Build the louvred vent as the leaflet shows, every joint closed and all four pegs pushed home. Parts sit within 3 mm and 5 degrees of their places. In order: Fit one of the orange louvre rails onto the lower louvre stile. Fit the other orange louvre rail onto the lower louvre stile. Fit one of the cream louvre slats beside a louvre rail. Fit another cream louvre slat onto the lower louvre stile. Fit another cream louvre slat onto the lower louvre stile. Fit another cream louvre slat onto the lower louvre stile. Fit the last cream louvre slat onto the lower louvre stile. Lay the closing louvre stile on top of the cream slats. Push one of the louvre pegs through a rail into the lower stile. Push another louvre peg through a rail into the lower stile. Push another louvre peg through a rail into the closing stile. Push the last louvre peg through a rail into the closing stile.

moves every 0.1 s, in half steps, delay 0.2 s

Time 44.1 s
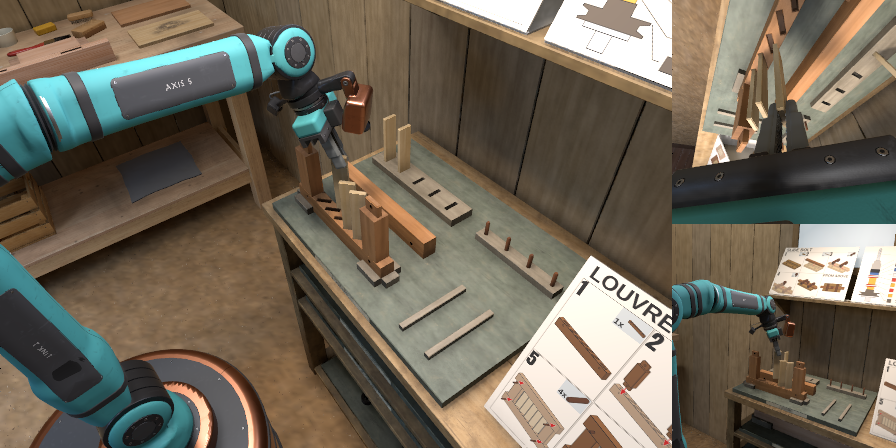C544 R488642433533594491529499596007

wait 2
R497504499
R497512499
R497520499
R498524501
R498528501
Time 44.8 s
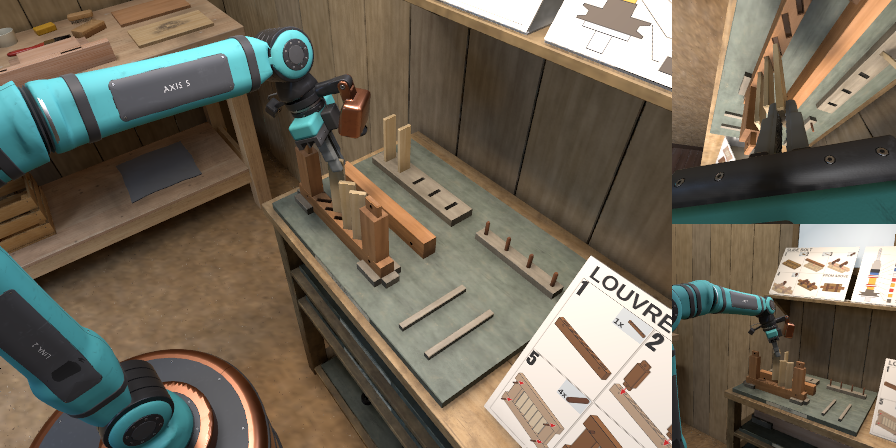C544 R487643433533594490530500595007

R497528499
R497526499
R497520499
R497512499
hold
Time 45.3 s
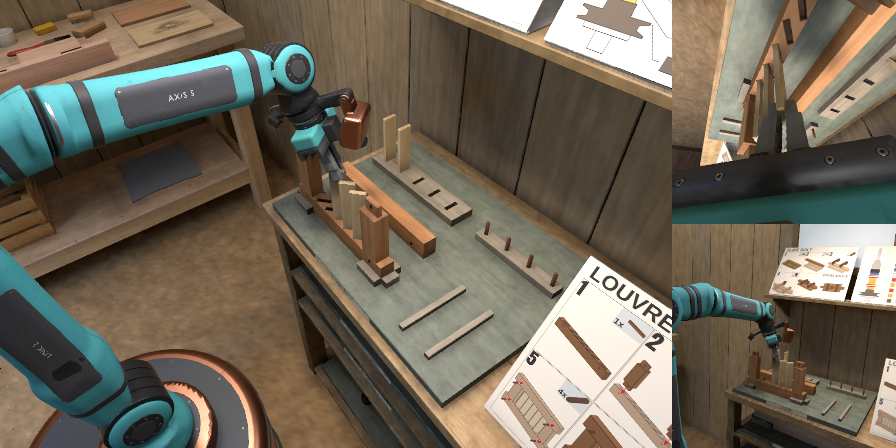C544 R487649433533594489531500595007

hold
R497500499500500500510
R500500500500500500508
hold
hold
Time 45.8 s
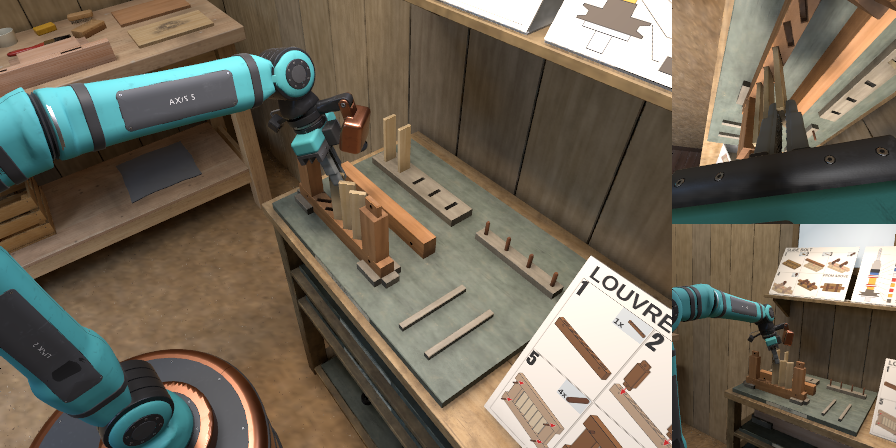C544 R487651433533594490530500595013

R497496499
R497488499
R497476499
R500458500
R503444503500498500500
